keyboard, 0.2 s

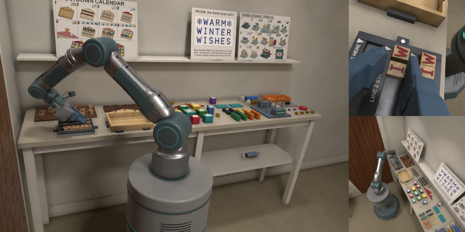R -398 567 1193, 66 71 24, 36 -2 -93, 29. Base. Camera 609, 3 38 92, 100 -9 0

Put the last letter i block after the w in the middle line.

> r9 z9
